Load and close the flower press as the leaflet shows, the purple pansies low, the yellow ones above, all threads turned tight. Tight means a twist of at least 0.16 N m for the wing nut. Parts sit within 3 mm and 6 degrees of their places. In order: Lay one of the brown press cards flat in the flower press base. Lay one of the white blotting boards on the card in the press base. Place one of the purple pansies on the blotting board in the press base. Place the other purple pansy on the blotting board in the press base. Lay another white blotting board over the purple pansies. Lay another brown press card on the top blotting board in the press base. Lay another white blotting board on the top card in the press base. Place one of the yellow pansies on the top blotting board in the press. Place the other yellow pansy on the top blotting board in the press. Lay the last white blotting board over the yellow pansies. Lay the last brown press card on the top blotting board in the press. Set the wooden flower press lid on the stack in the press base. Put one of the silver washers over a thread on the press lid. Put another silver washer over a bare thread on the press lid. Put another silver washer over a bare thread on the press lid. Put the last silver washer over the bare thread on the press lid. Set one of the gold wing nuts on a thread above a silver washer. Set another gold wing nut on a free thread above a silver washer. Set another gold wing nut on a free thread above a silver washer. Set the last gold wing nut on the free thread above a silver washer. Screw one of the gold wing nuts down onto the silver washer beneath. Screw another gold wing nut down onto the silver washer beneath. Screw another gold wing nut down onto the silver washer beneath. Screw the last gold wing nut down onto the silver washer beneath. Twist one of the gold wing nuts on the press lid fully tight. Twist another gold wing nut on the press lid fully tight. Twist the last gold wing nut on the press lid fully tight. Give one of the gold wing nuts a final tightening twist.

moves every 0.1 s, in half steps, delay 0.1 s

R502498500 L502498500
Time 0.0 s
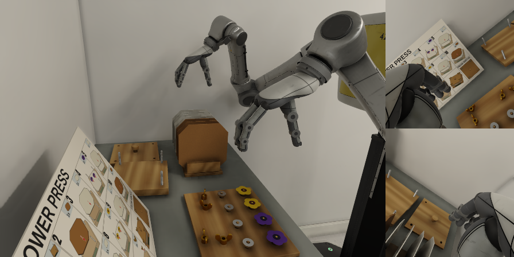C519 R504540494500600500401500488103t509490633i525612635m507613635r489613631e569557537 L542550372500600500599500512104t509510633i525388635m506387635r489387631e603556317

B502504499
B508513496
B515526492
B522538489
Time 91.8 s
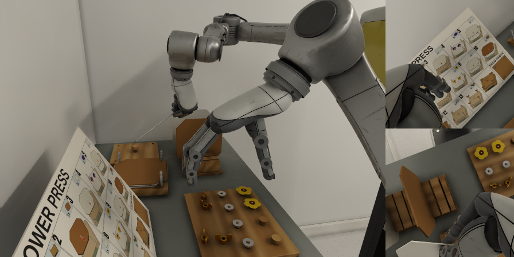C519 R487559448449557564550581468000t518544634i519557635m507549568r489547560e533492498 L517550339500600500600500504104t509510633i525388635m506387635r489387631e573555279

R482556469516472523500
R484558471518474523500
R482558473518474525500
R482556475516474525500
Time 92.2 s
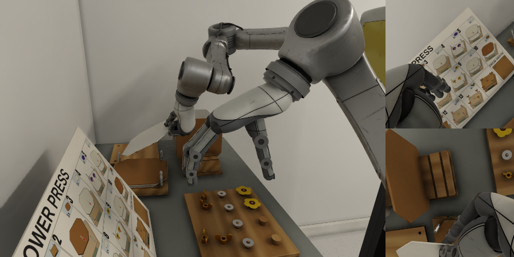C519 R481570441429539558540591488000t518544634i519557635m507549568r489547560e530501490 L517550339500600500600500504104t509510633i525388635m506387635r489387631e573555279

R484552479516476521500
R489542485513480517500
R493528490509486511500
R498516496505492508500
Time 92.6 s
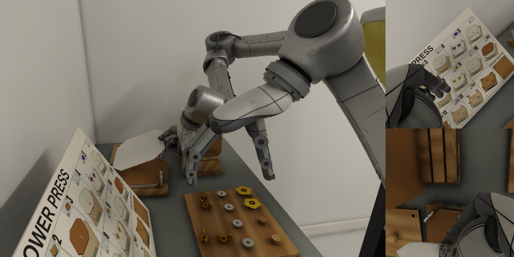C519 R478578436417524550529596502000t518544634i519557635m507549568r489547560e528508485 L517550339500600500600500504104t509510633i525388635m506387635r489387631e573555279

R500506500t503514495
hold
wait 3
R500498504
R500498506
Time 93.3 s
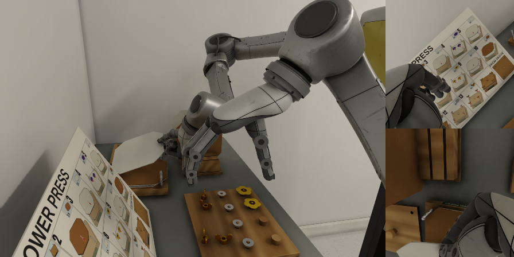C519 R478579436416523549527596503000t518544634i519557635m507549568r489547560e528509484 L517550339500600500600500504104t509510633i525388635m506387635r489387631e573555279

hold
Rt504514495
Rt504514495
Rt504514495
R502500500496500502500t504514495
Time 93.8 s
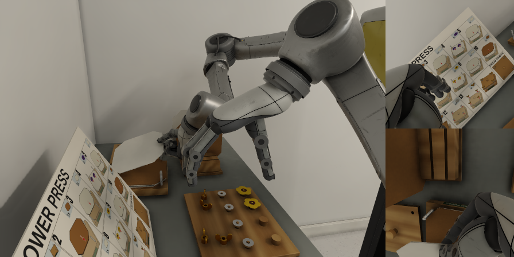C519 R477579437416523549527596503000t518544634i519557635m507549568r489547560e529509485 L517550339500600500600500504104t509510633i525388635m506387635r489387631e573555279

R502502500492500503500t504514495
R502504502486500505500t504514495
R502506502484502505500t504514495
R504506502482502505500t505514495
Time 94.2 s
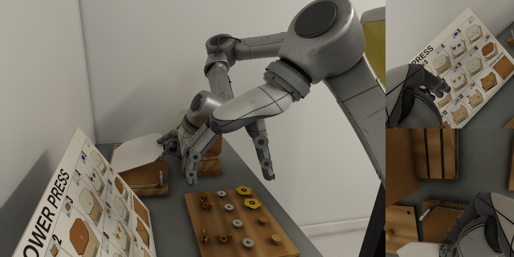C519 R477581437416524548525597494000t518544634i519557635m507549568r489547560e530510488 L517550339500600500600500504104t509510633i525388635m506387635r489387631e573555279

R502506500480502507500t505514495
R502520500482502507500t505514495e509516517
R502546502489500509500t505514495e509532507
R502560502493500511500t505514495
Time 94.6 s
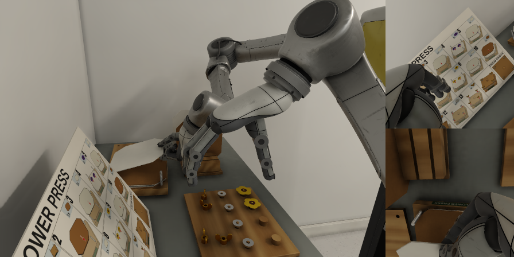C519 R477586437415525546519597483000t518544634i519557635m507549568r489547560e532514491 L517550339500600500600500504104t509510633i525388635m506387635r489387631e573555279

R506562500497500514500t505514495
R506548500499498516500t505514495
R506534502499498514500t505514495
R506520502499498510500t505514495
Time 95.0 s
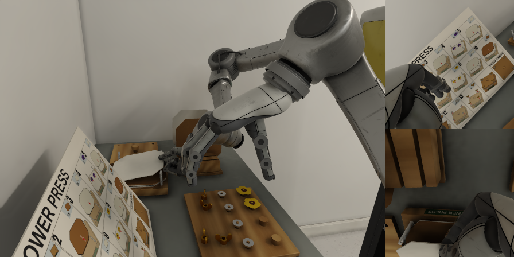C519 R478596436413517546510598481000t518544634i519557635m507549568r489547560e534523490 L517550339500600500600500504104t509510633i525388635m506387635r489387631e573555279

R504510502498500504500t505514495
Rt505514495
Rt505514495
Rt506514495
Rt506514495
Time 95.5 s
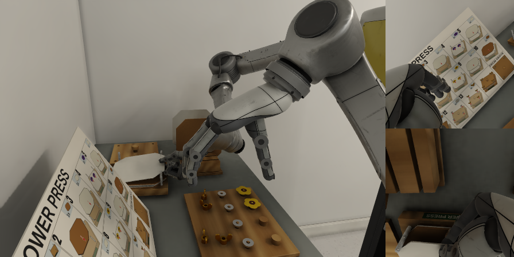C519 R478598437412516546508598481000t518544634i519557635m507549568r489547560e534525491 L517550339500600500600500504104t509510633i525388635m506387635r489387631e573555279

R502496500t506514495
Rt506514495
Rt506514495
R502498500t506514495
Rt506514495
Rt506514495
Rt505511496i501489495
R502496500t502504499i500496499
R502492500t500499500i500501500
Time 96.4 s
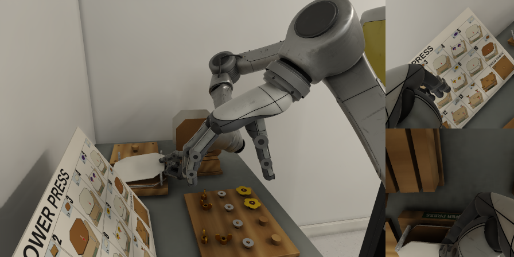C519 R478597436412516546508598481000t517544634i519558636m507549568r489547560e534525490 L517550339500600500600500504104t509510633i525388635m506387635r489387631e573555279

R502490500
R502492500t500499500
R508494501i500501500
R514498503t500497500i500503500
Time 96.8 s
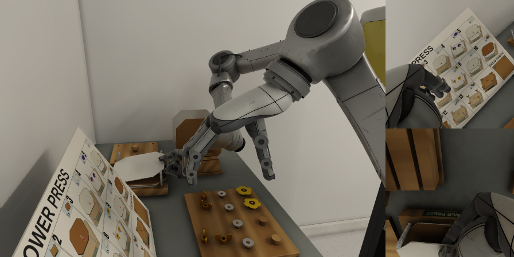C519 R478596436412516546508598481000t517542634i519559636m507549568r489547560e534524491 L517550339500600500600500504104t509510633i525388635m506387635r489387631e573555279

R526500504t499495500i499506500m500499504r500499503
R536500503m500499506r500497506
R540500505i499503500r500497507
R540496505i499501500m500498505r500498507
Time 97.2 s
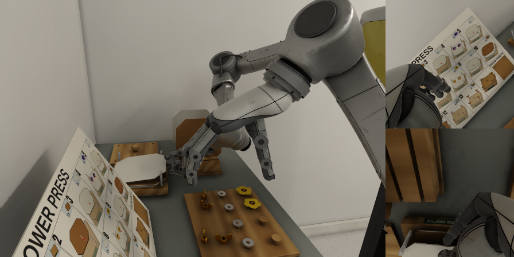C519 R485596437412516545508598480002t516537634i518565636m507547573r489544566e535525493 L517550339500600500600500504104t509510633i525388635m506387635r489387631e573555279

R534480506i499500500m500498505
R526464504t500499500r500500503
R516456503m500500502
R510456501m500501502e494472504
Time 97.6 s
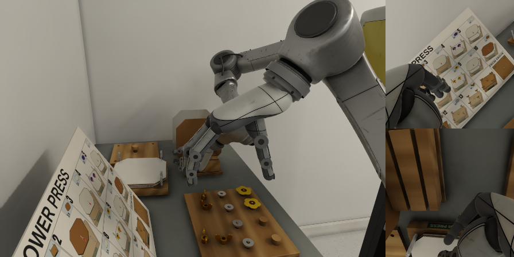C519 R490590437412516545508598480002t516537634i517565636m507545578r489543571e536523495 L517550339500600500600500504104t509510633i525388635m506387635r489387631e573555279

R504458502e492468501
R502464500e494476500
R502474500m500501501
R502482500
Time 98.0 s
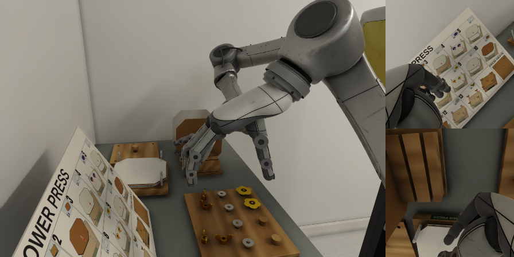C519 R491583437412516545508598480003t516536634i517565636m507547580r489543571e535518496 L517550339500600500600500504104t509510633i525388635m506387635r489387631e573555279

hold
hold
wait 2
R510498495496502496500t499498500i499502500
R519496489491504491500t499495500i499505500
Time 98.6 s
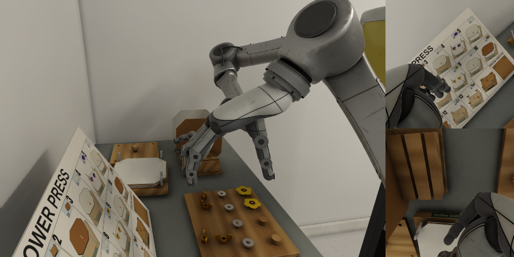C519 R491582437413517546508598480003t516536634i517565636m507547580r489543571e534517496 L517550339500600500600500504104t509510633i525388635m506387635r489387631e573555279

R530496478487506485500t499492500i499508500
R540496471482508479500t498490500i499510500
R546498465478510475500t498489500i500511500
R549498462474512474500t498489500i500511500
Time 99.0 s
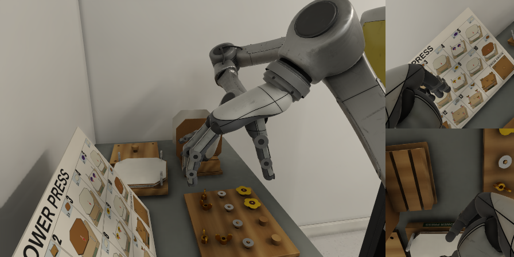C519 R498582432418532547519593469018t515526634i516575636m507547580r489543571e534517496 L517550339500600500600500504104t509510633i525388635m506387635r489387631e573555279

R551500460474512472500t499492500i500509500
R551500462474510472500i500505500
R549500462474512472500
R549502462474512472500
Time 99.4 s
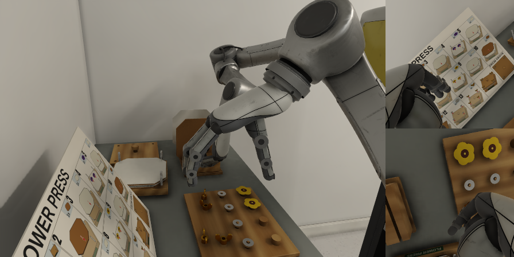C519 R509584424431556545533580451033t513517634i516585636m507547580r489543571e535519496 L517550339500600500600500504104t509510633i525388635m506387635r489387631e573555279

R549504462474512472500
R550504464474512472500
R550506464474512472500
R550508464474510472500
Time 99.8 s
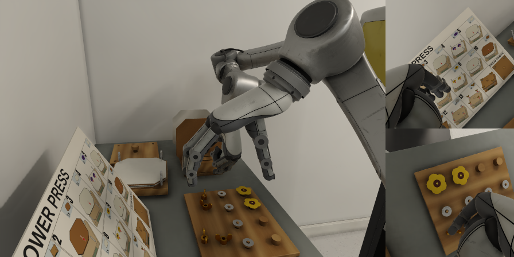C519 R520585415448576538543562434033t513517634i516585636m507547580r489543571e536523497 L517550339500600500600500504104t509510633i525388635m506387635r489387631e573555279

R548508465474510472500
R548510467476512472500
R548512467476512472500
R548514467474512472500
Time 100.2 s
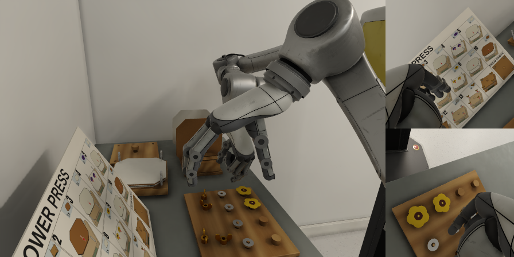C519 R531588407468591526547539421033t513517634i516585636m507547580r489543571e539529499 L517550339500600500600500504104t509510633i525388635m506387635r489387631e573555279

R548516467474510472500
R548518469474510474500
R544516471476510476500
R538516475478510477500
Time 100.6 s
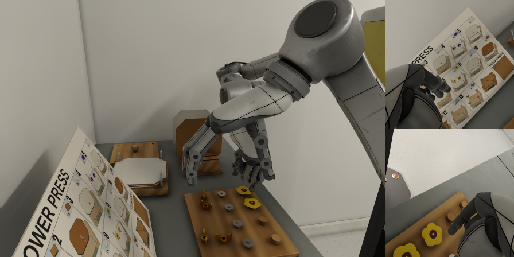C519 R541592399488599510546515412033t513517634i516585636m507547580r489543571e544538501 L517550339500600500600500504104t509510633i525388635m506387635r489387631e573555279

R527512482485508483500
R517508489489504489500
R510504493
hold
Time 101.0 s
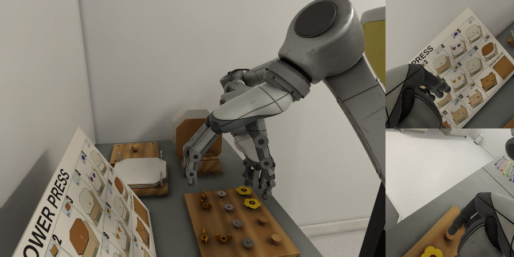C519 R547594395500600501543501410033t513517634i516585636m507547580r489543571e548542502 L517550339500600500600500504104t509510633i525388635m506387635r489387631e573555279

hold
R502498502
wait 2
R498512506
R497526510498502500500
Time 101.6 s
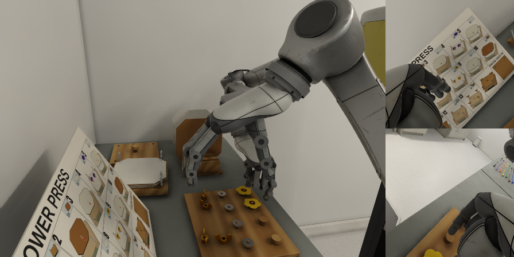C519 R547595395500600500543500410033t513517634i516585636m507547580r489543571e548543502 L517550339500600500600500504104t509510633i525388635m506387635r489387631e573555279

R497538508
R498542506
R500538504
R500528502
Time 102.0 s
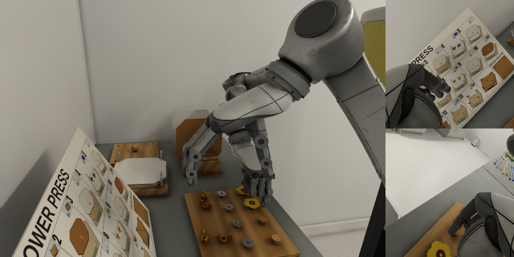C519 R546603397500600500542500409033t513517634i516585636m507547580r489543571e551547503 L517550339500600500600500504104t509510633i525388635m506387635r489387631e573555279

R502514500
hold
R502500500
hold
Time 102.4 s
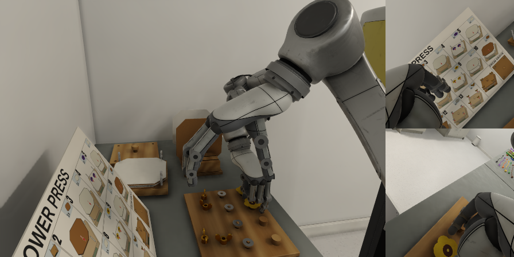C519 R546606396500600500542500409033t513517634i516585636m507547580r489543571e551548503 L517550339500600500600500504104t509510633i525388635m506387635r489387631e573555279

Rt501503500i500498500
Rt501506500i500495500
Ri500494500
Rt501504500i500494500
Rt500501500i500498500
